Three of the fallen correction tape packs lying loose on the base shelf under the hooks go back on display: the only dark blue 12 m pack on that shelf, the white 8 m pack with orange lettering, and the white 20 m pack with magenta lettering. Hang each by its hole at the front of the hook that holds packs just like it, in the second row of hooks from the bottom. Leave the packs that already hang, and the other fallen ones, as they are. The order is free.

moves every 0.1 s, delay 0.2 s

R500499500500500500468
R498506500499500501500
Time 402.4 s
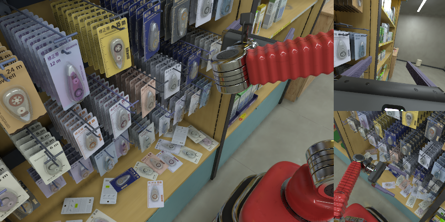C545 R570585422551507586586501449128

R496516499497501504500
R492532499495501507500
R489546498492502510500
R487557498490502511500
R485560498489503513500
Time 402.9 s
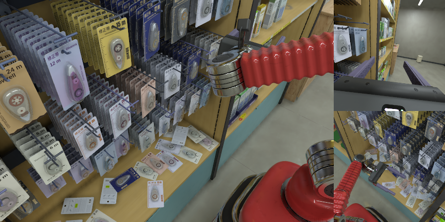C545 R568594421551514585585504448102

R484561497488504513500
R483561497488504514500
R482561497488504514500
R482561496488504514500
R480560496487504514500
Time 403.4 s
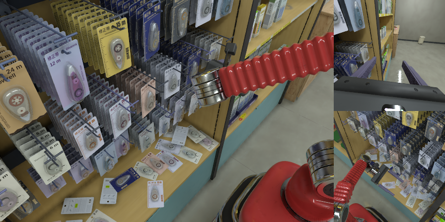C545 R561621420551538577580511442096

R480559495488504514500
R479559495488505514500
R479559495489505514500
R479558495489505515500
R479558494489505515500
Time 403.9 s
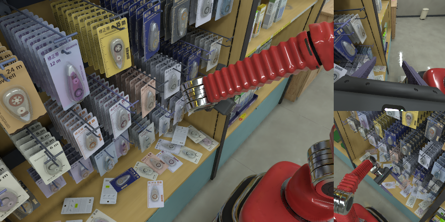C545 R551655418544565562571517431096

R479558493489504514500
R480559492489504514500
R480558491489505515500
R480558490489505516500
R480558489489505516500
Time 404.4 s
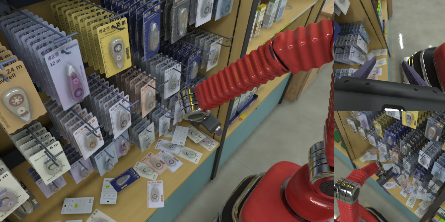C545 R540685415531584545560520422096

R481558488489505516500
R481556488489505517500
R481554488490505518500
R480551489490506518500
R479549489490506518500
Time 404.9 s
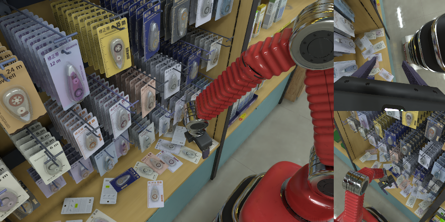C545 R530714409510596527546520413096

R479546491491505519500
R478543492492505519500
R476541494492505519500
R475540495492506518500
R474540496491506518500
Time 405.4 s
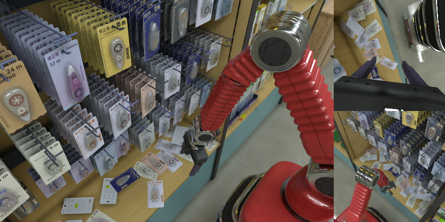C545 R520738405482597513531518406096

R473539496491506519500
R472540496491505519500
R472541496491505518500
R472541496491505518500
R474540495491506517500
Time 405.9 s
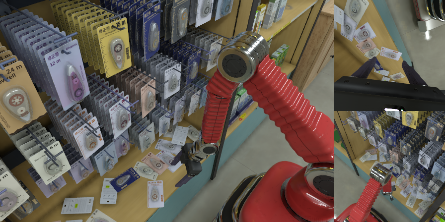C545 R506758403453588502516511402096

R480533495493505515500
R486524496495504511500
R492513498498503507500
hold
R499500499500500501500
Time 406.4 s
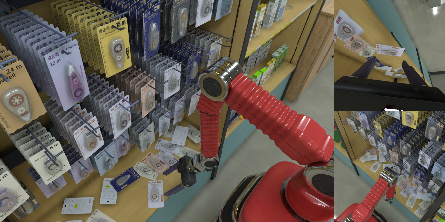C545 R496775402434575497505501400096

hold
hold
hold
hold
R500498500
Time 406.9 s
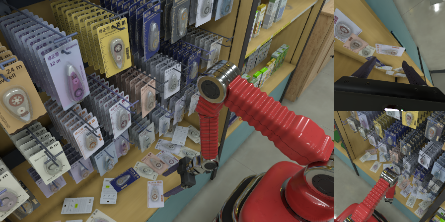C545 R495776402432574498505501400096

hold
hold
R500499499
R495504499
R489510500500500501500
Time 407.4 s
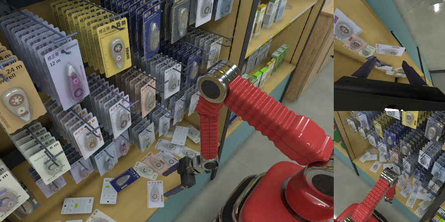C545 R495775402433574498505501400096

R481518500
R476522500500500501500
R475524500
R478523500500500501500
R484520500
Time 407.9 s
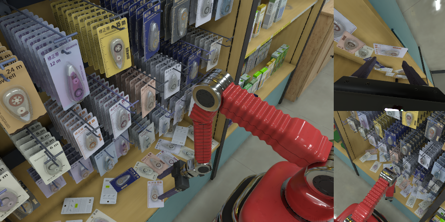C545 R487783401432573497505501400096

R489517500
R493514500
R496511500
R498506500
hold
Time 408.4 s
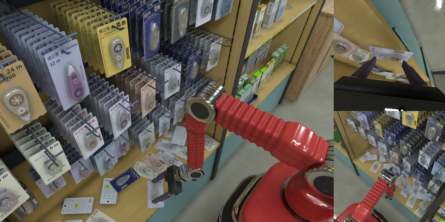C545 R481793402431573497505501400096

hold
hold
R500498499500500500497
hold
hold
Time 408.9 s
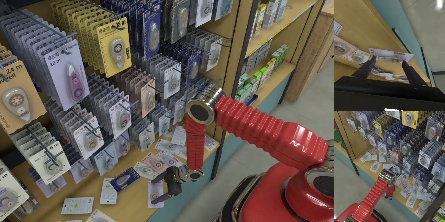C545 R480794402431573497505501400096

hold
R501499500500500500497
hold
R500499500500500500497
hold
